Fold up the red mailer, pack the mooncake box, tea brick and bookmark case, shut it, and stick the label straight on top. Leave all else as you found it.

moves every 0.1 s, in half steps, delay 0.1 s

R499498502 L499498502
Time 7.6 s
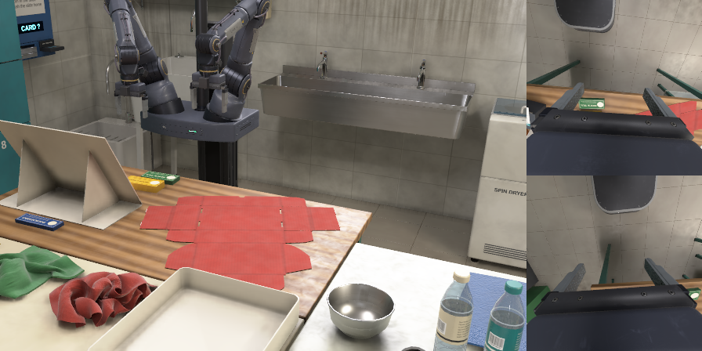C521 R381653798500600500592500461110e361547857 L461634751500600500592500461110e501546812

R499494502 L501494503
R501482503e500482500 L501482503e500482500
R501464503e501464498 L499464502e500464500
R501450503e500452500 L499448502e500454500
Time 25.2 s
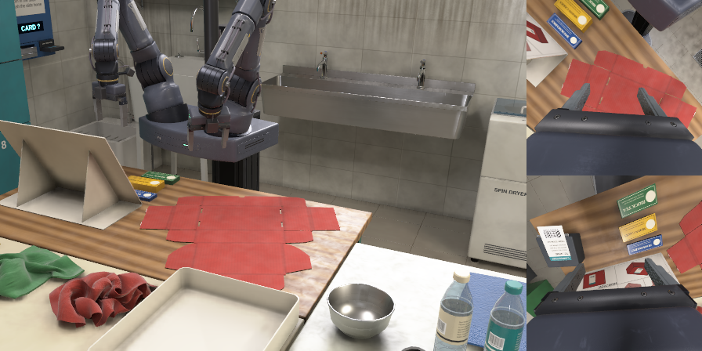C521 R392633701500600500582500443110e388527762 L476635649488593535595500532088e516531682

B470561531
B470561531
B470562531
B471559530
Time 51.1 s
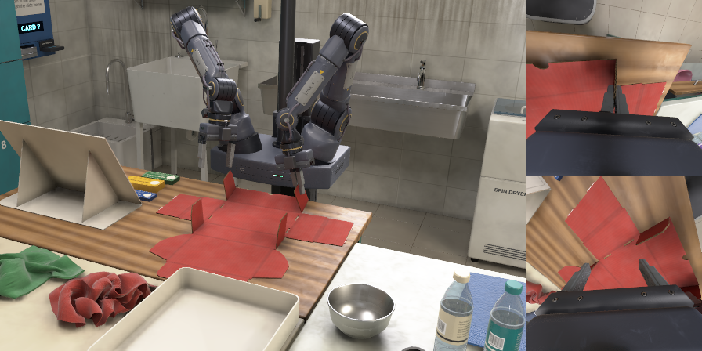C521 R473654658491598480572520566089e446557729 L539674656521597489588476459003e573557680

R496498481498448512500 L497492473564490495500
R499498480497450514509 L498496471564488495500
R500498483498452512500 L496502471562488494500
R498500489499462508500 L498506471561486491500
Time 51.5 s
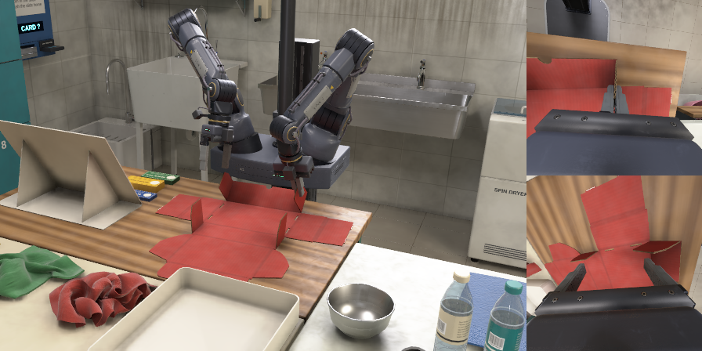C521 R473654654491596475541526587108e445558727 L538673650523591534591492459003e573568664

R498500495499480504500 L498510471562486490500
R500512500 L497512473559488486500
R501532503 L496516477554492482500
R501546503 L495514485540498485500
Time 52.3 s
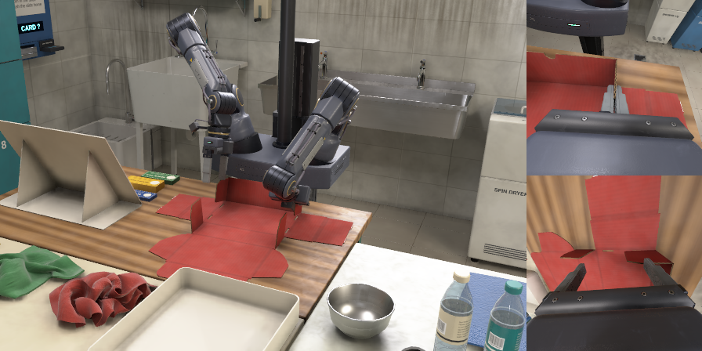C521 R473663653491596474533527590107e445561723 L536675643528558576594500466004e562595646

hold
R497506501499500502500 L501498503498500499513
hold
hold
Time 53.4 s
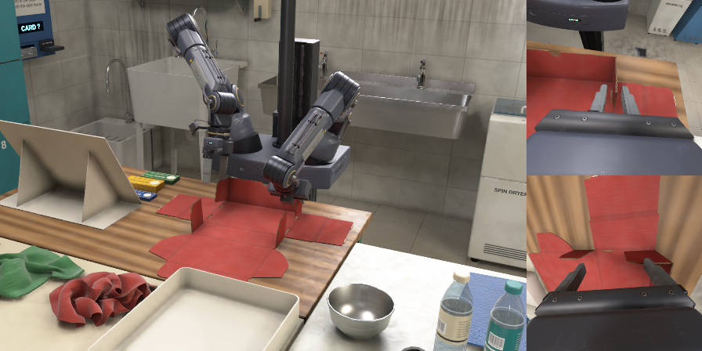C521 R473663653491596475533526591107e445561722 L534668635525569568594500466033e562590648

R491514484492500503500 L471486425476500508500
R494512487492500503500 L476494439470500510500e497498503
R496510494 L479502445470500510500
R495510496495500502500 L478510440477500510500
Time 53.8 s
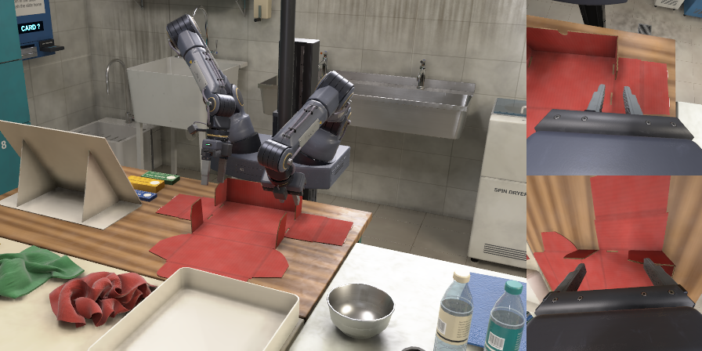C521 R471664649490595472533530590107e445562721 L528665619520582554594500466034e559591648

R495512496495500502500 L477518437483500506500
R497510497495502502500 L476522439485500505500
R498510499495500502500 L475520437488500504500
R498510499495500502500 L477518442490500505500
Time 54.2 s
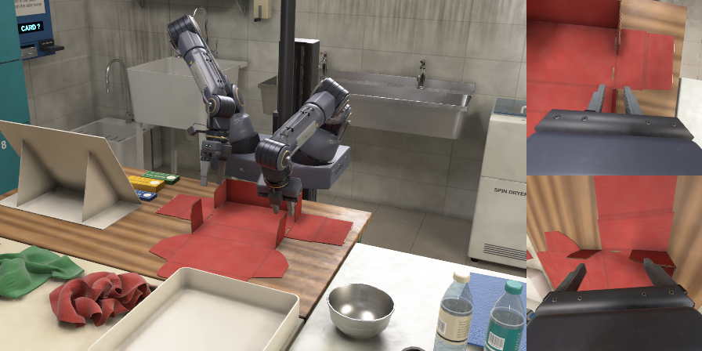C521 R471664648489595470533532589107e446562720 L523669606516589543594500466034e552600645

L486512465493500502500
L494504489
hold
hold
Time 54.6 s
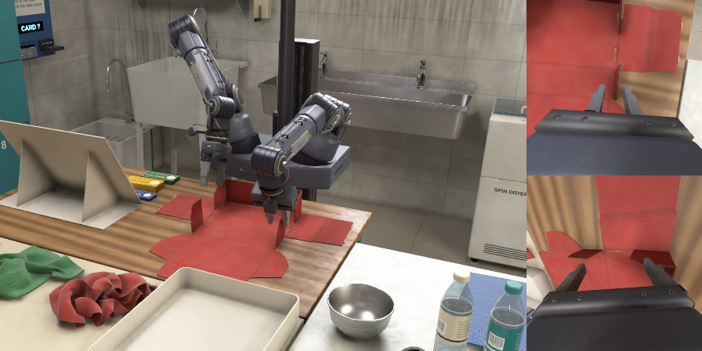C521 R471665647489594469532533589107e446562720 L520671599515590540594500466034e548606644

hold
hold
L505518510499500502491
L507534516499500502467
L506528513
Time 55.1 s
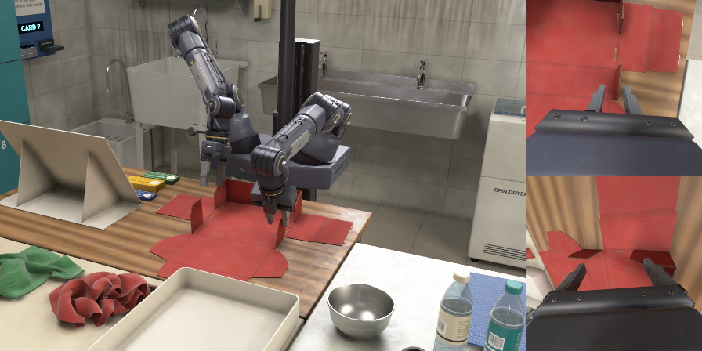C521 R471665647489594469532533589107e446562720 L521674600514591540594500466034e550605644

L502508507
hold
hold
hold
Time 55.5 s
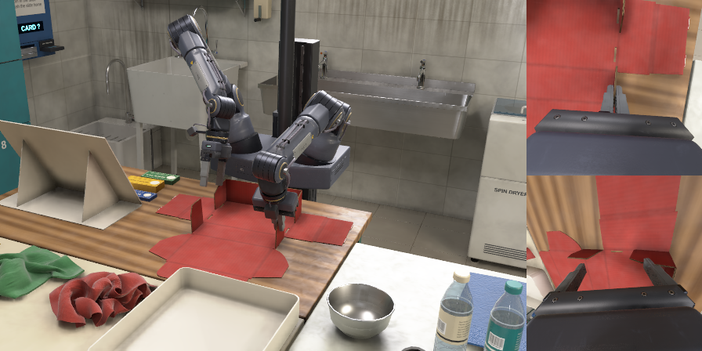C521 R471665647489594469532533589107e446562720 L521676601514591540594500466003e551604644

hold
hold
L502494507485500505500
L505488515468500511500
L507486520457500516500
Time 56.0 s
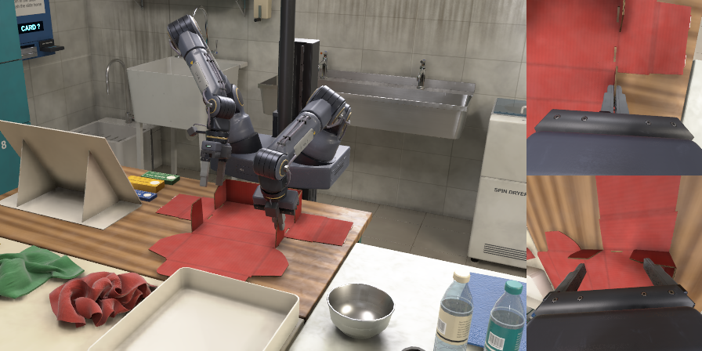C521 R471665647489594469532533589107e446562720 L522675602512593533594500466003e553601645

L508486523455500517500
L510488525452500518500e568408558
L511490528448500518500
L510492530448502518500
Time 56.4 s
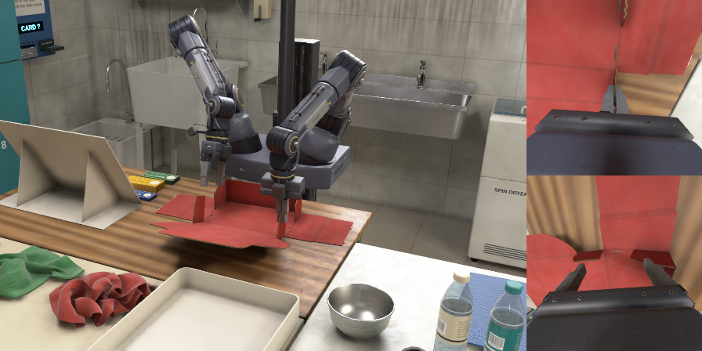C521 R471665647489594469532533589107e446562720 L524673607499600496594499467003e570574659

L510494530447502520500
L509498527454502519500
L505500519470502512500
L502500511483502506500
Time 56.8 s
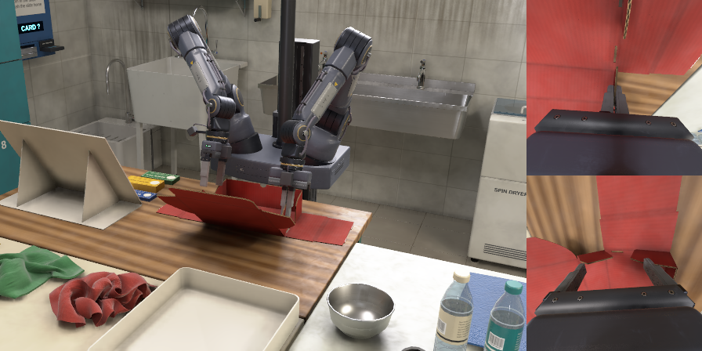C521 R471665647489594469532533589107e446562720 L526672612487593464594500466003e572562672

L500500506490500505500
L500502504488500504500
L502502507488500504500
L501504509490500505500
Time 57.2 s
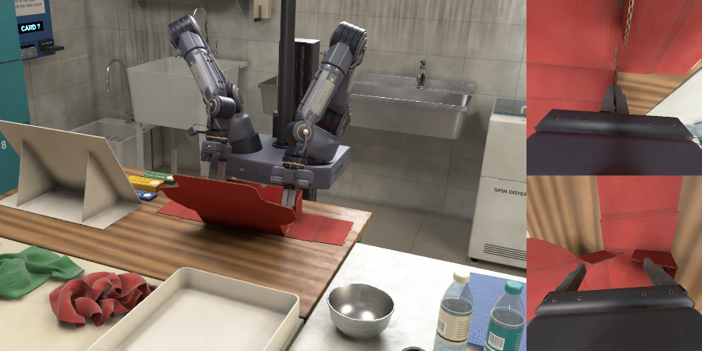C521 R471665647489594469532533589107e446562720 L526672613485589457594500466002e569560675

L498516510492502505500e433488519
L499518513492500503500
L500510511490500503500
L501520520495500502500
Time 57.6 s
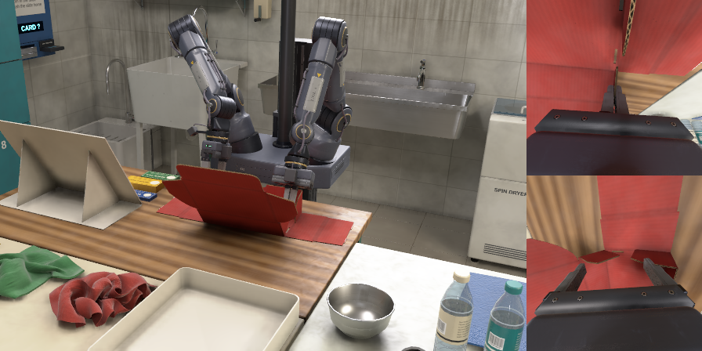C521 R471665647489594468532533589107e446562720 L526672614482585451594500467003e557557680

L502514516490500505500e324544561
L502510516485502505500e345558552
L502508511485500505500e398556531
L500508511484502507500
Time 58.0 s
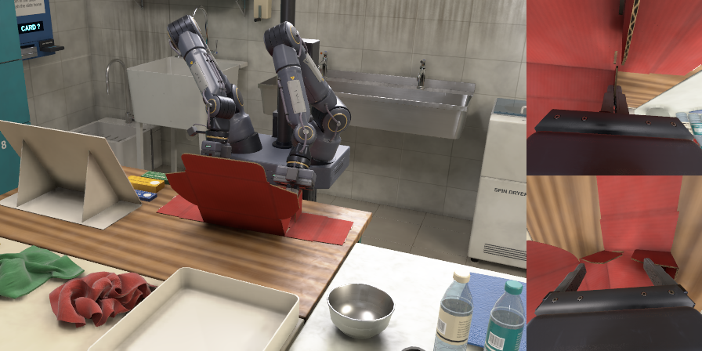C521 R471665647489594469532533589107e446562720 L527673616479578442594500466003e523563694

R499508504499500502500 L502508507485502505500
R497514501510500497500 L500506504490500503500
R498522499522500493500
R498526499530500490500
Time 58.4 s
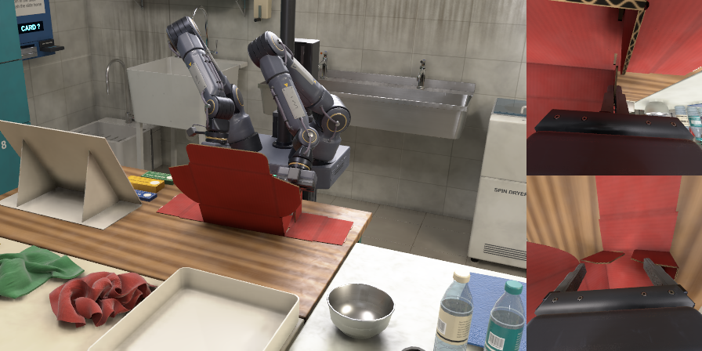C521 R471666647492597477533525591107e444565717 L527673618477572435594500466003e511572697

R498526499528500489500 L500504500500502500522
R499520502516500493500
R499512502
L500504500500500500500
